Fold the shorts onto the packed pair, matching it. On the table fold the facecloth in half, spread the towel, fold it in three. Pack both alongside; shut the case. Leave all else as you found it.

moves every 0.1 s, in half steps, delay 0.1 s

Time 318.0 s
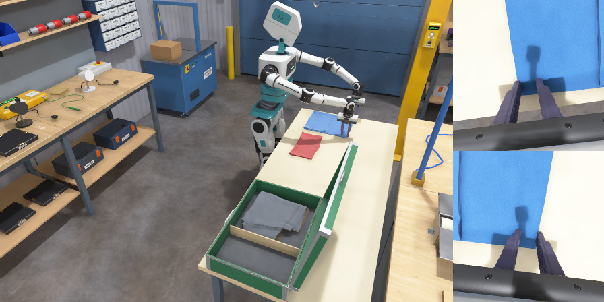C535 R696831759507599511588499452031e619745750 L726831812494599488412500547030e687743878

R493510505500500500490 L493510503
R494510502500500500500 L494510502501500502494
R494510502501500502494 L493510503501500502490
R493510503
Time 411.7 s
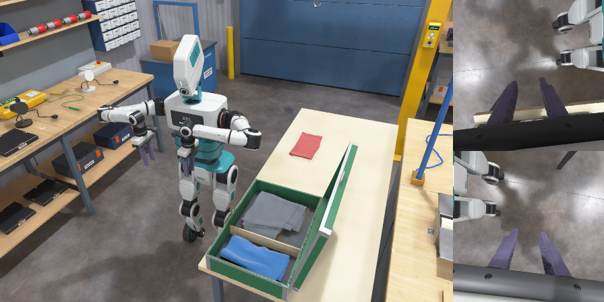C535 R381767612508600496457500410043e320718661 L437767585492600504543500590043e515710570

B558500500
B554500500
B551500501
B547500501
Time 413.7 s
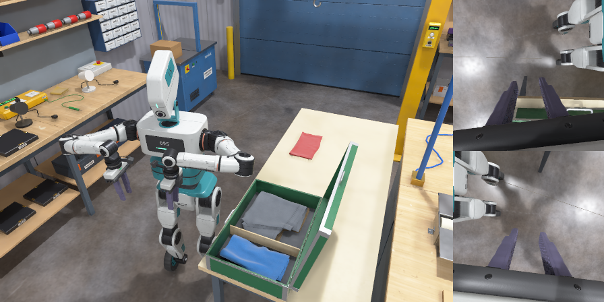C535 R367767544509600497472500404043e297718586 L425767527492600502528500596043e503710523

B526502570
L502500499 B528502574
R502500499 B529502577
B529502579
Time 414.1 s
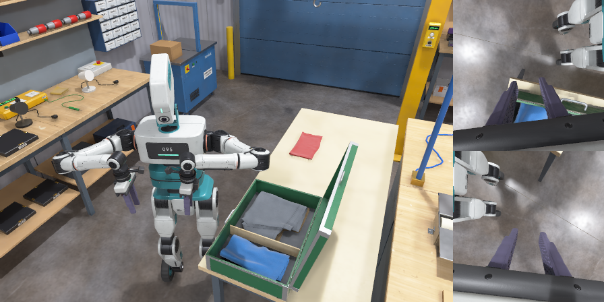C535 R383767522509600499493500400043e306718550 L444767518491600500507500600043e520710531

B529502579
B529502578
B528502576
B527502572
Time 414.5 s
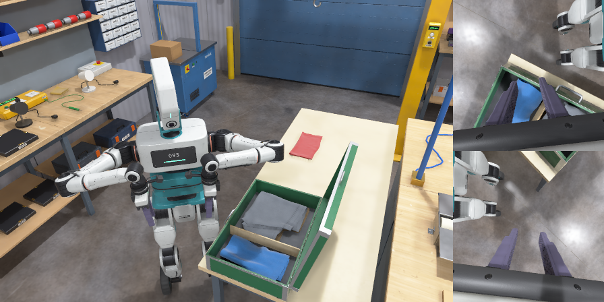C535 R406767503509600502517500401043e325718511 L466767514491600498483500599043e537710545

B525502567
B522501561
B520501554
L498500501 B517501545
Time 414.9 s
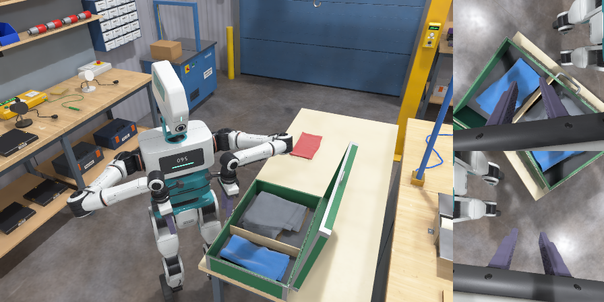C535 R428767492508600503536500407043e348718483 L485767514492600497464500593043e549710560

B513501536
R498500501 B510500527
B506500517
R497500499 L497500499
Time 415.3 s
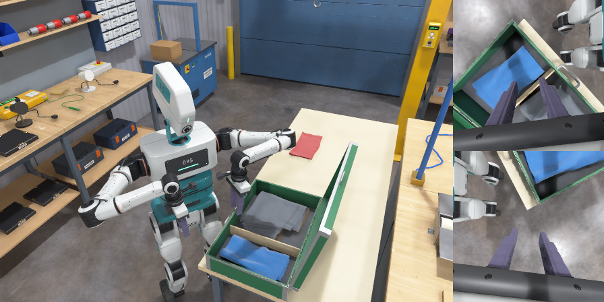C535 R440767488508600504546500411043e363718469 L495767516492600496454500589043e554710569

hold
hold
hold
hold
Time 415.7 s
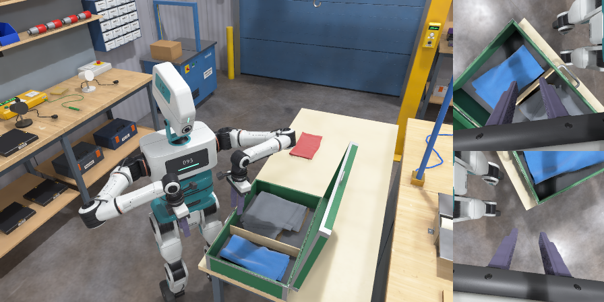C535 R440767488508600504546500411043e364718468 L495767516492600496454500589043e554710570

R511502506503514501503 L511502495502496499503
R521504515503530501500 L520506492502492499500
R527506517503534501500 L526508489502492499500
R527506517503534501500 L527506491502492499500
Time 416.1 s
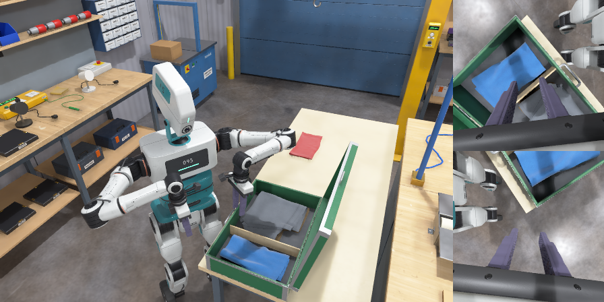C535 R444768490508600504533501406043e367718468 L497768515493600497451499587045e555711570

R524506516503536503500 L524506490504492498500
R524506516503534501500 L524506490504492498500
R526506515504534500500 L526506489502492499500
R526506515504534500500 L526506489501490497500
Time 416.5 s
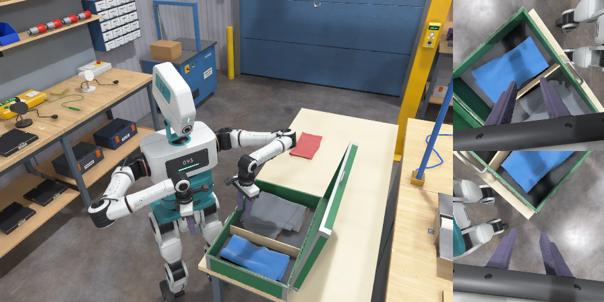C535 R448769493508600504510504401046e373717467 L502769513493600499446498584046e555712570

R526506515503534501500 L524506490501492497500
R526506515503534501500 L524506490502492499500
R527506517503534501500 L524506490504492498500
R525506518503534501500 L524506490504492498500
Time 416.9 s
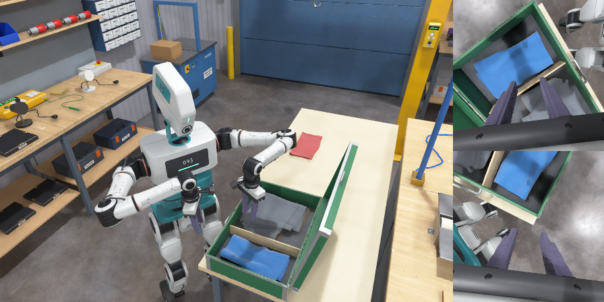C535 R455771497508600505481507402046e379716467 L508770510494600500440497580046e555713571

R524506516504534500500 L524506490501492497500
R526506515504534500500 L524506490501490497500
R527506517503534501500 L524506490502492499500
R526506515503534501500 L526506489504492498500
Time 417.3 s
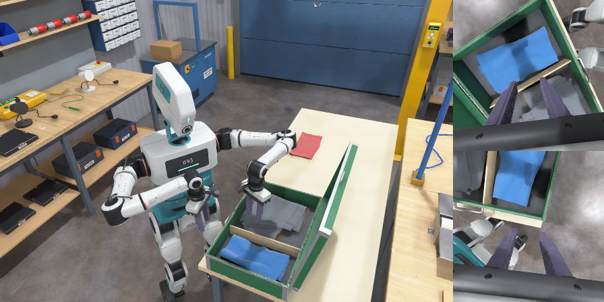C535 R460772500508599506456509411046e385715468 L514772508496600502435496576046e555713571

R524506516505534502500 L526506489504492498500
R524506516505534502500e526490506 L524506490502492499500
R527506517503534501500 L524506490501492497500
R527504517503534501500 L524506490501490497500
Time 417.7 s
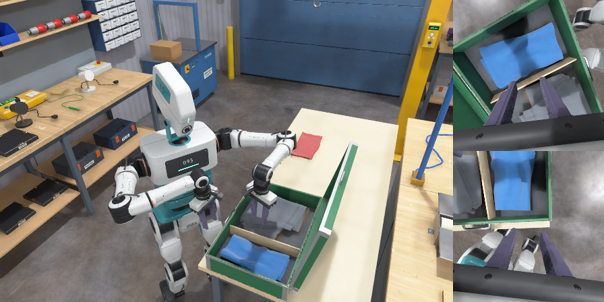C535 R466773504508599506434510425046e391714469 L519773506496600504431495572046e555714570

R526504515503534501500 L524506490502490499500
R524506516503536501500 L524506490502492499500
R525506518504534500500 L524506490504492498500
R526506515504534500500 L524506490504492498500
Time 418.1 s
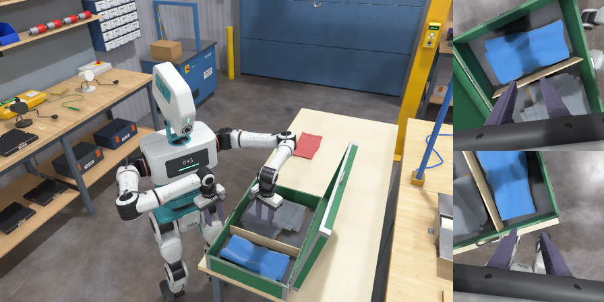C535 R472774507509599506417510446046e398712471 L524774504497600505426494567046e555715569

R526506515503534501500 L524506490501492497500
R526506515503534501500 L524506490501492497500
R525506518503534501500 L524506490502492499500
R526506515504534500500 L524506490504492498500
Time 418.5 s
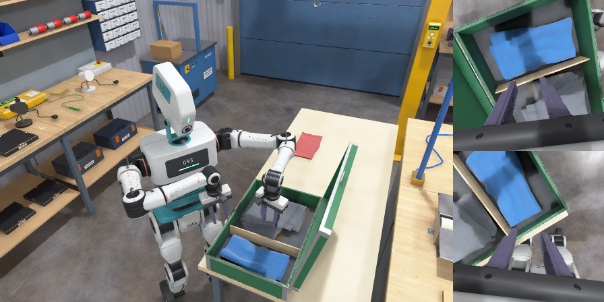C535 R477776511509599506405511470046e403712472 L530776501497600507422494562046e555715568

R526506515504534500500 L524506490504492498500
R524506516503534501500 L524506490501492497500
R527506517503534501500 L524506490501492497500
R527506517503534501500 L524506490502492499500
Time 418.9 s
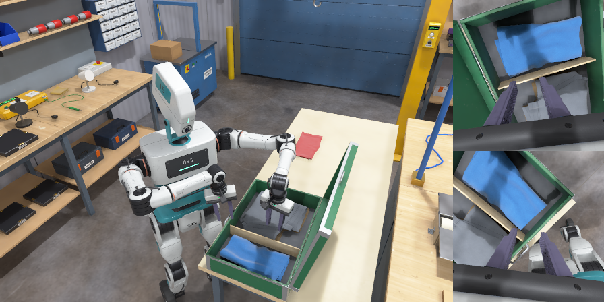C535 R483777514510599506401510495046e409711475 L535777499498600509418493557046e554716566

R526506515503534501500 L526506489502492499500
R526506515504534500500 L526506489503492497500
R526504515504534500500 L524506490503490497500
R524506516503534501500 L522506491502490499500
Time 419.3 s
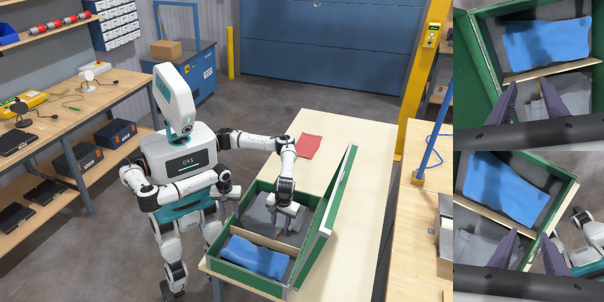C535 R489778518511599507403509522046e415711478 L540778497499599511414493551046e553716564

R524506516503534501500 L524506490502492499500
R524510516503532501500 L525512492502494499500
R516538513504520500500 L516540498501496497500
R508570510 L508568503503498497500e501520497
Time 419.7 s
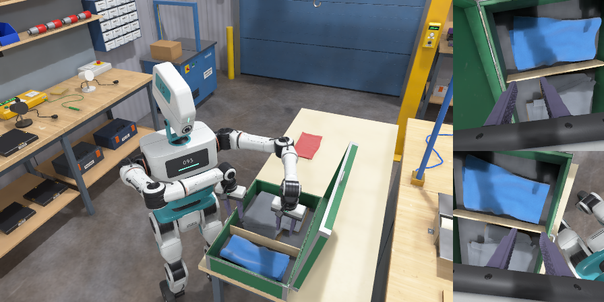C535 R494781521511599506411507545046e420710481 L545781495498599512412492546046e552717562

R506584508504500498500 L505582507
R506582508 L503584507502500499500
R504582509503500497500 L504584509502500499500
R504576509 L504576509
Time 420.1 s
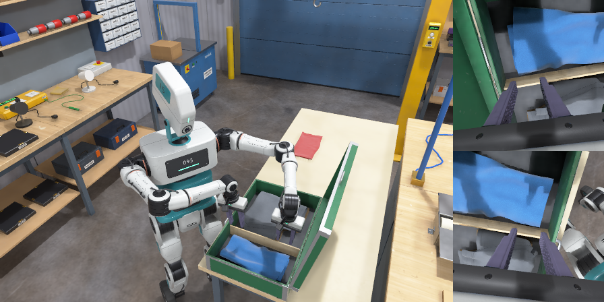C535 R495799523512599508411507546046e422719481 L546799497499599515411493545046e552723561

R502548504 L502548506502500499500
hold
hold
hold
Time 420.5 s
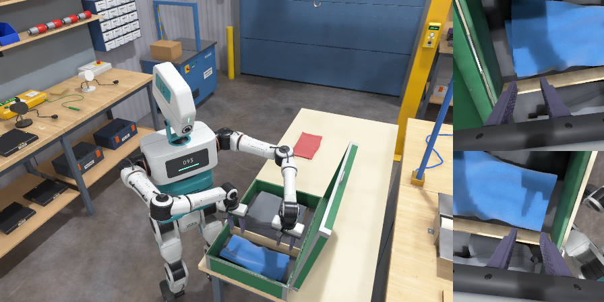C535 R495807524512599509411507546046e423725481 L547807498500599516411492545046e552728561

hold
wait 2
R502500499
hold
hold
